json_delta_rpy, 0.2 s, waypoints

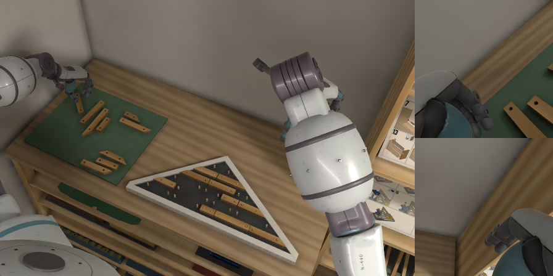R 717 60 568, 0 0 -100, 100 0 0, 119, tips 21 -14 152, 30 130 154, 6 130 155. L 498 943 65, -1 0 -100, -98 -20 1, 25, tips 21 -35 153, 34 -81 154, 9 -81 155. Base. Camera 54 -342 1391, 41 48 -78, 78 -62 3

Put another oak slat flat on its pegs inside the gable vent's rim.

{"right": {"position": {"x": -0.5, "y": -0.3, "z": 0.5}}, "left": {"position": {"x": -2.1, "y": 10.7, "z": 0.0}, "rotation": {"roll": 0.2, "pitch": 0.5, "yaw": -0.5}, "grip": 0.22, "thumb": {"thumb_x": -0.7, "thumb_y": 0.7, "thumb_z": 0.0}, "index": {"index_x": 0.0, "index_y": -0.1, "index_z": 0.0}, "middle": {"middle_x": 0.0, "middle_y": -0.1, "middle_z": 0.0}}}
